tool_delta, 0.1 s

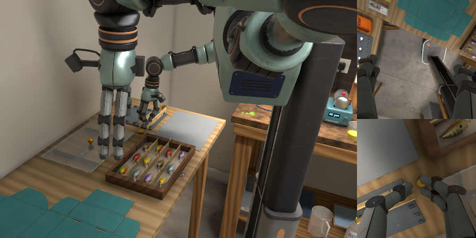R -86 695 1312, -8 99 -8, -67 -11 -73, 13, tips 0 -15 146, 12 14 146, -12 14 147. L -84 303 533, 0 100 0, 4 0 100, 126, tips 0 75 145, 12 -74 147, -12 -74 147. Base. Camera 763, 3 46 89, 100 -7 0

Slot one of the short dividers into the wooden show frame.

R474473497500494546501t500501500i500500500m500500500 L500500500500500500500 B500500500
